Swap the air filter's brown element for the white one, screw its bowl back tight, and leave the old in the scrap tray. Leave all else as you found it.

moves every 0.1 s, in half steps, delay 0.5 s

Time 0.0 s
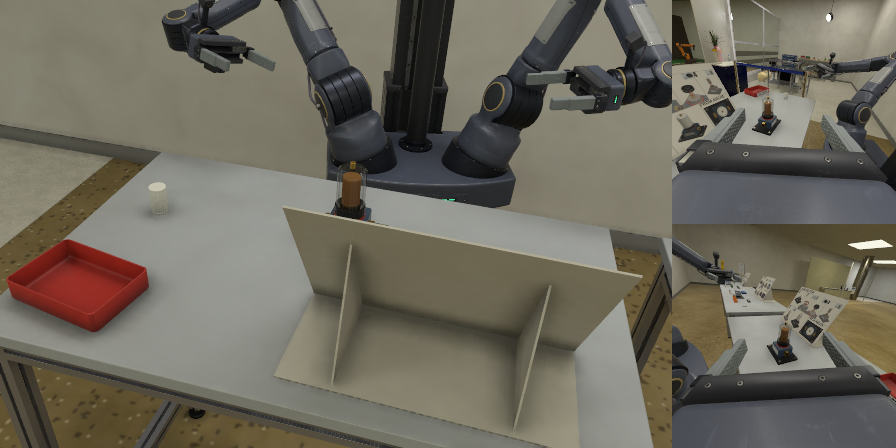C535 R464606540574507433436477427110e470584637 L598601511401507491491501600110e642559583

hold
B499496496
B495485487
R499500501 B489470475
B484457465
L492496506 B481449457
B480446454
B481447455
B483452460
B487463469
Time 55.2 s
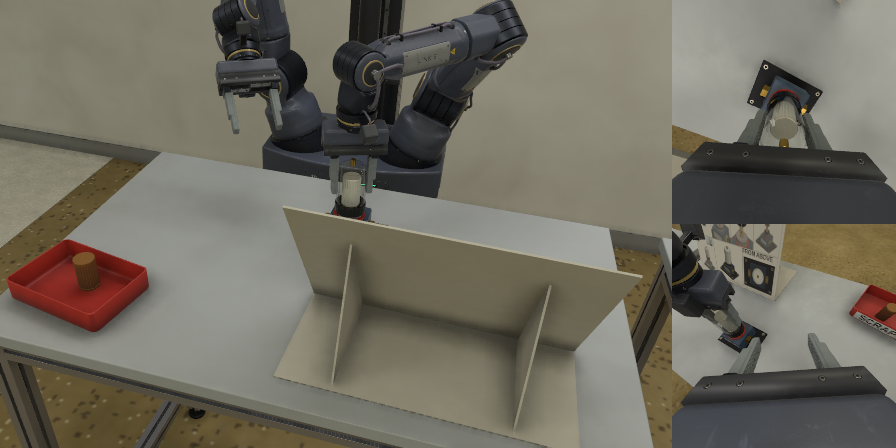C535 R472621499525564427405500468068e455555615 L515644487500600500401500488056e579581531

L500496503500392500500
L501496501500388500500
L500496503500384500500
L501498501500388500500
L501498501500388500500
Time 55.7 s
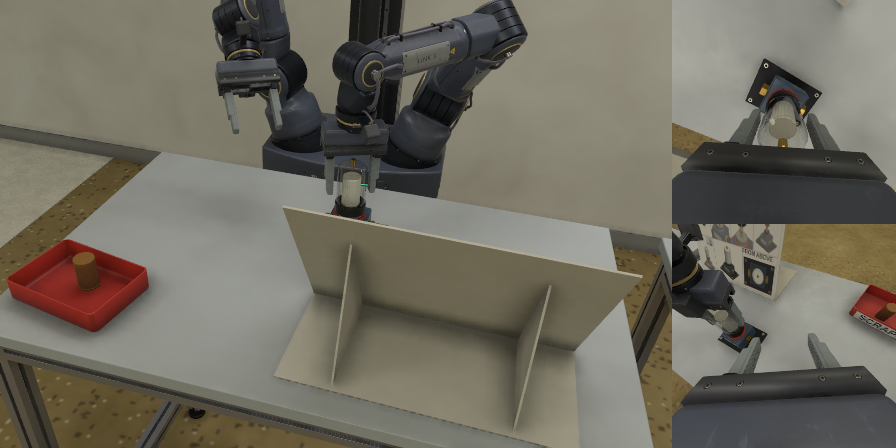C535 R471621499525564428405500468068e455555615 L514644487500600499403500476066e579580532

L501498501500386500500
L500498503500386500500
L500498503500386500500
L500498503500388500500e489492509
L501500501500386500500
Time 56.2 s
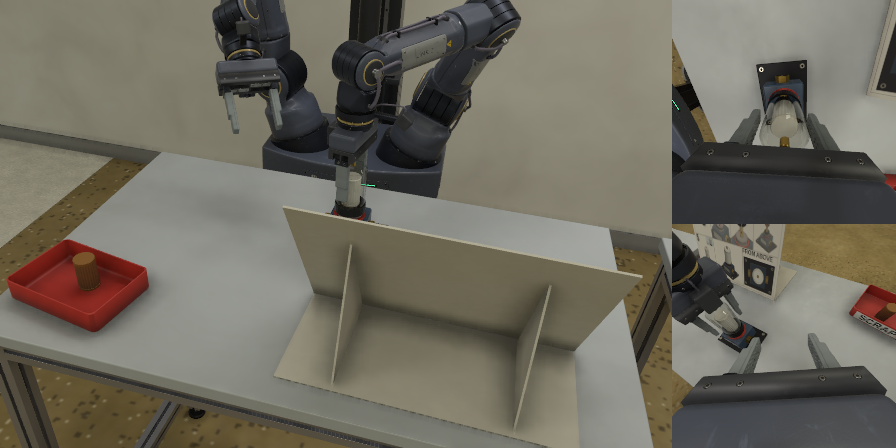C535 R471621499525564427405500468068e456555615 L514644487500600500468500405066e575576535

L501500501500386500500
L501498501500386500500
L500498503499386501500
L500498503499386501500
L500498503500386500500
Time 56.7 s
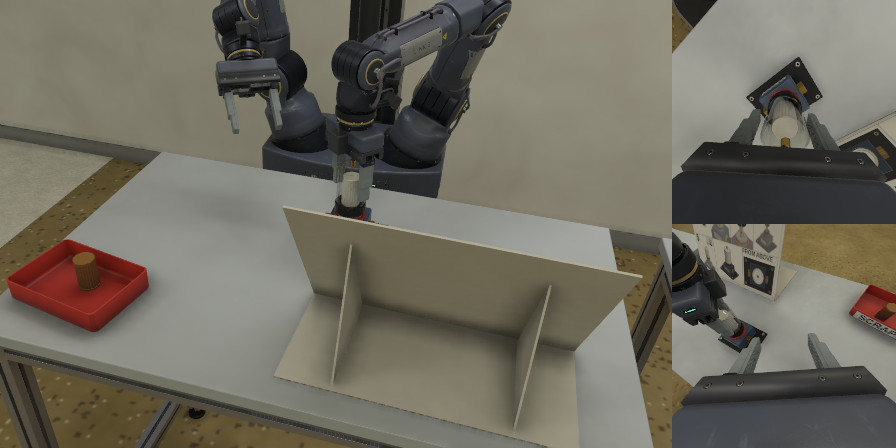C535 R471621499525564427405500468068e456555615 L514643487500600500565500424066e571573539

L501498501500388500500
L501500501500384500500
L501498501500384500500
L501498501500388500500
L501498501500386500500e485496510
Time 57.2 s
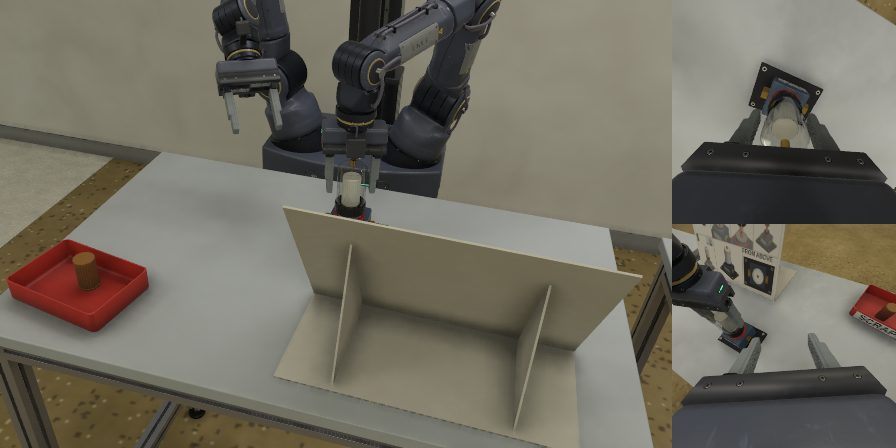C535 R471621499525564427405500468068e456555615 L514644487500600500599500516066e567570543

L500500503500388500500
L500498503500394500500
L500498503500430500500
hold
hold
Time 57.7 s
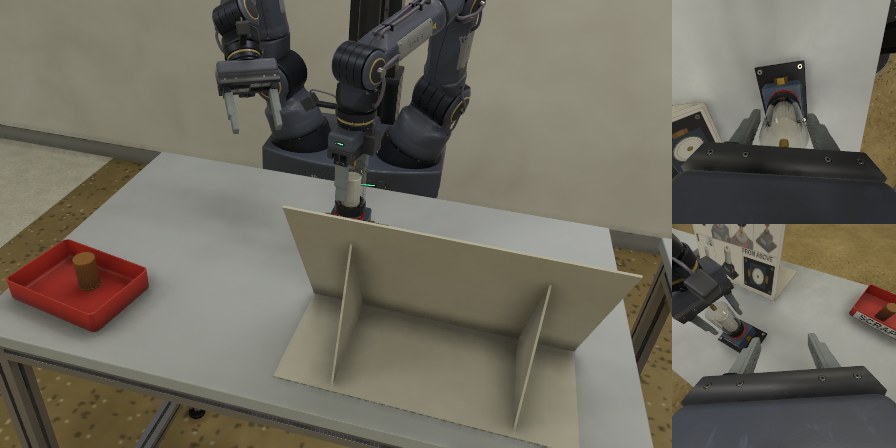C535 R471621499525564427405500468068e456555615 L514643487500600500537500593066e561568547

L501500501499500499460
L501500501499500499460
L501498501499502501460
L501498501499502501460
L502498504500500500490
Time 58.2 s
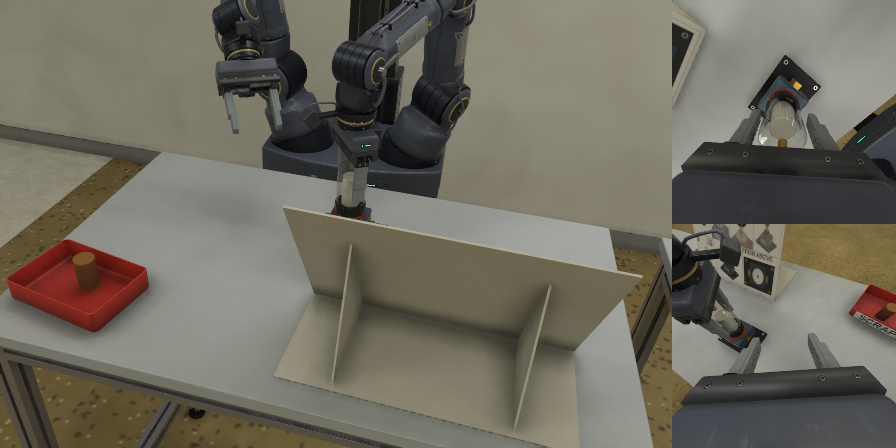C535 R471621499525564427405500468068e456555615 L514643487500600500468500595066e558567549

L502498504500500500490
L502498504500508500490
L502498504500546500500
L502498504500586500500
L502500504500610500500
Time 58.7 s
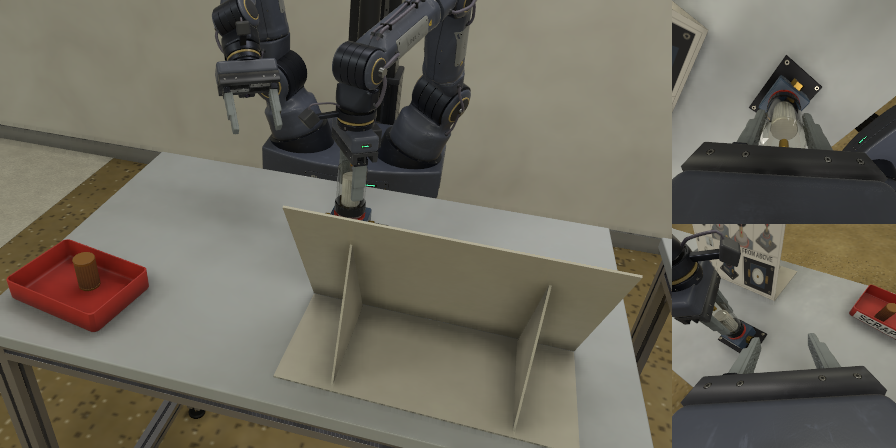C535 R471621499525564428405500468068e455555615 L514644486500600500468500595053e558567549

L500500503500614500500
L500500503500616500500
L500500503500614500500
L500500503500614500500
L500500503500614500500
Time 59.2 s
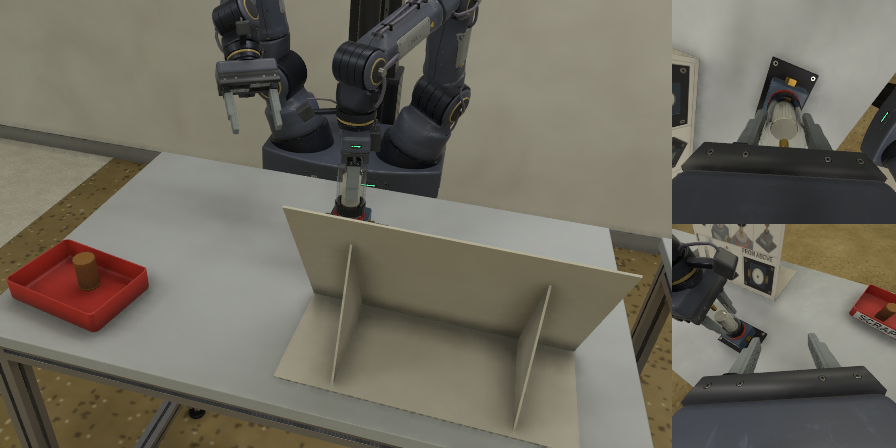C535 R471621499525564427405500468068e455555615 L514644486500600500507500600053e560567548

L500500503500614500500e522512480
L499500501500614500500
L499500501500614500500
L499500501500612500500
L499500501500612500500
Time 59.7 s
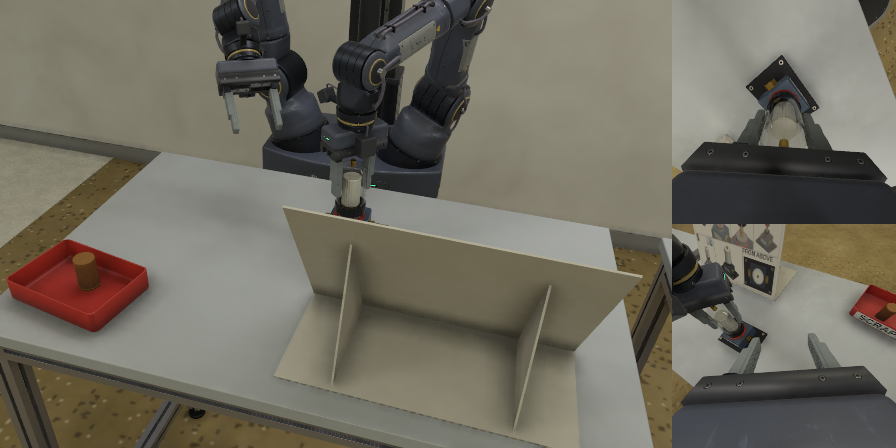C535 R471621499525564427405500468068e455555615 L514644487500600500590500545053e565569545

L499500501500612500500
L499500501500614500500
L497500503500616500500
L497500503500614500500
L497500503500614500500e515520481
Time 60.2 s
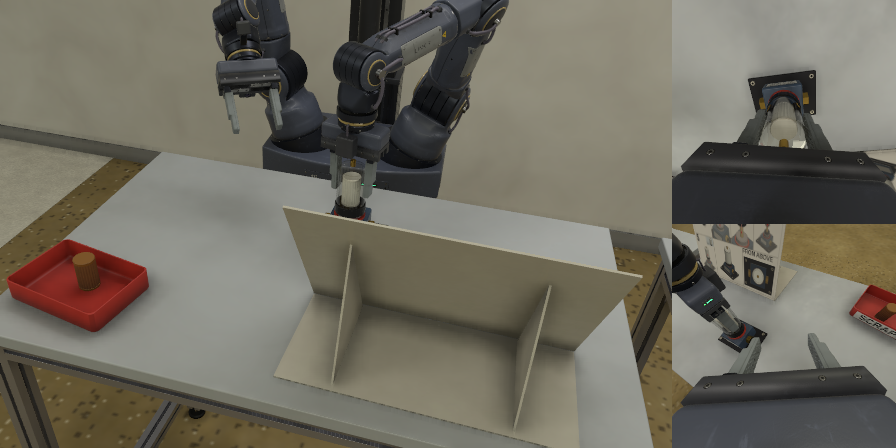C535 R472621499525564427405500468068e456555615 L515644487500600500584500446053e570571540

L497500503500614500500
L497500503500612500500
L496500504500614500500
L496500504500614500500
L496500504500616500500
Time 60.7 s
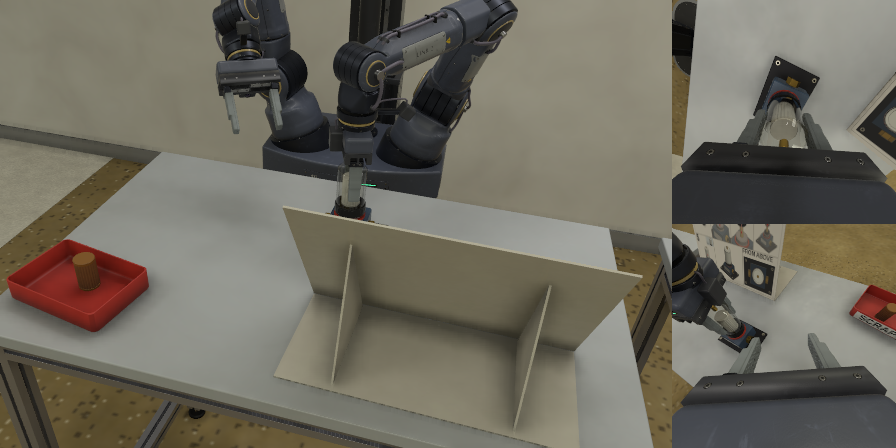C535 R472621499525564428405500468068e456555615 L515644486500600500498500400053e574575537

L497500506500608500500
L497500506500570500500
hold
L497500506500504500500
hold
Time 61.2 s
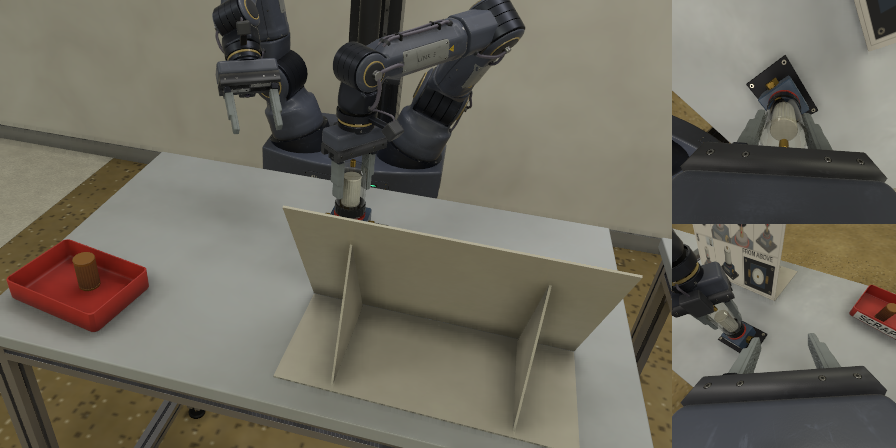C535 R472621499525564428405500468068e455555615 L515644486500600500414500449053e577579533

L500498503
hold
hold
hold
L500498503500500500500
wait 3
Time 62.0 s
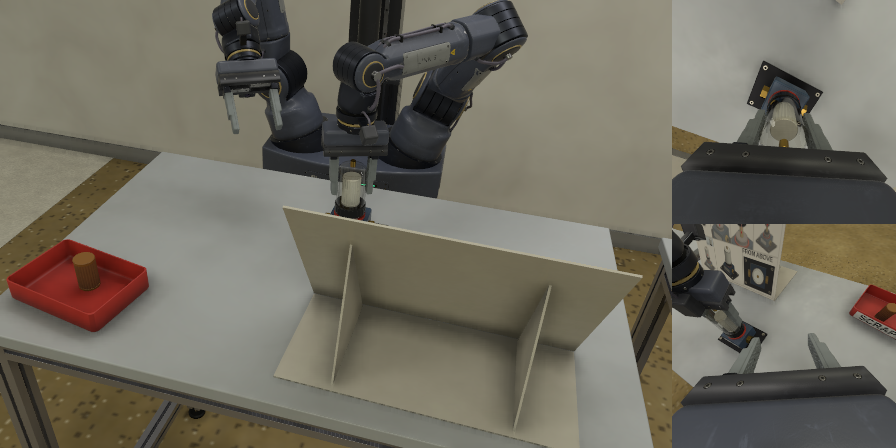C535 R471621499525564427405500468068e455555615 L515644486500600500401500488053e579581531

L500498503500500500514
L500498503500500500513
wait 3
L501500501500472500500
L500500503500428500500
L499498504499396501500
L499498504500388500500
L500498503500384500500
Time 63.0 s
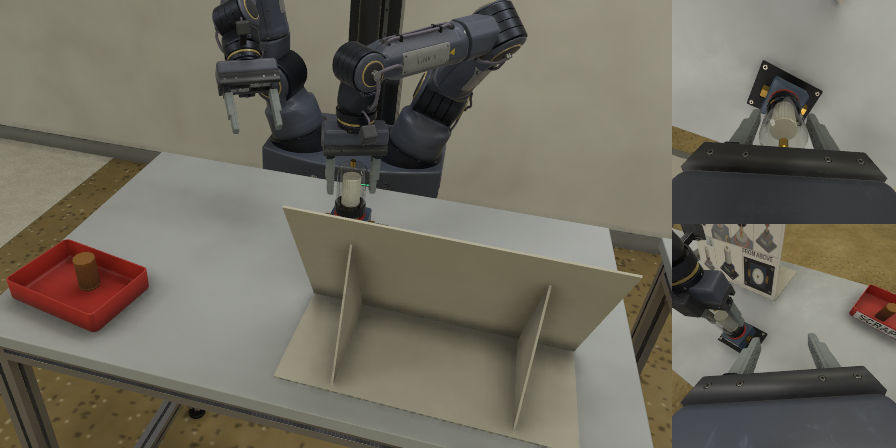C535 R471621499525564427405500468068e455555615 L515644486500600500401500488066e579581531

L501498501500384500500
L501498501500388500500
L500498503500386500500
L500498503500386500500e488490510
L500498503500386500500
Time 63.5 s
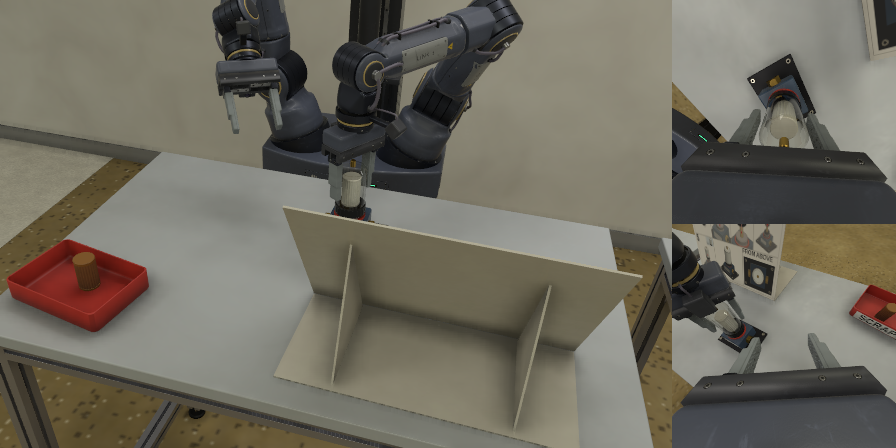C535 R471621499525564427405500468068e455555615 L514644487500600500435500424066e577578534

L501498501500386500500
L501498501500386500500
L501498501500388500500
L500498503500386500500
L500498503500388500500
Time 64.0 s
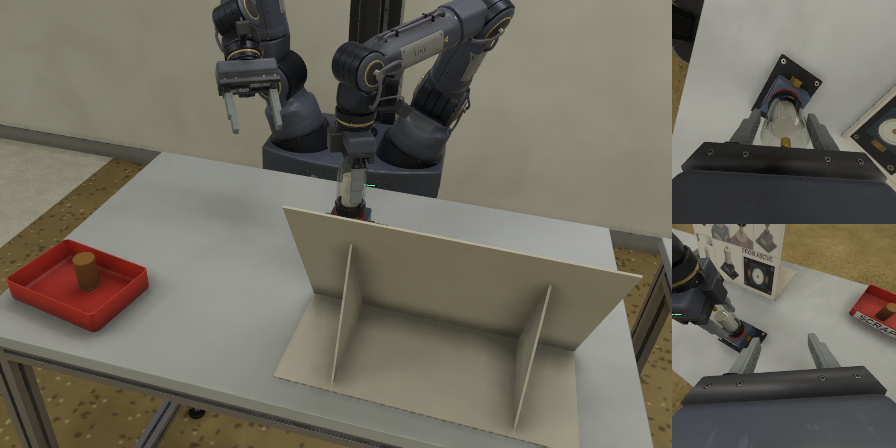C535 R471621499525564427405500468068e456555615 L514644487500600500531500405066e573574538

L501500501500386500500
L501500501500386500500
L501498501500386500500
L500498503500388500500e486494509
L500498503499386499500
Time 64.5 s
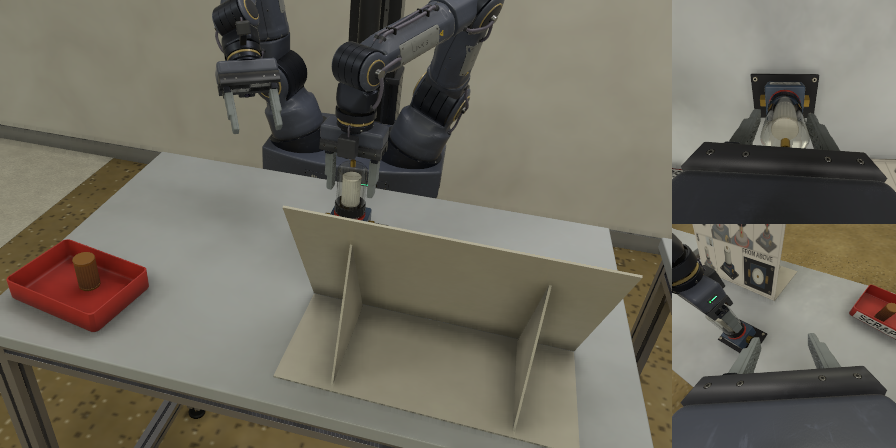C535 R471621499525564427405500468068e456555615 L514644487500600500597500477066e568571542

L501498501499388499500
L500498503499386501500
L501498501499388501500
L501498501500388500500
L500498500500414500500
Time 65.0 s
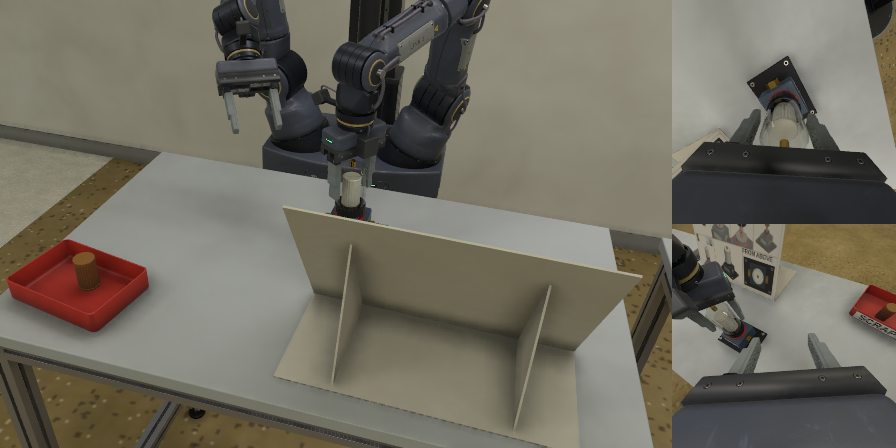C535 R471621499525564427405500468068e456555615 L514644487500600500570500571066e564568545

L501500501500458500500
L501500501
L501500501500500500460
L500498503500500500460
L500498503500500500460
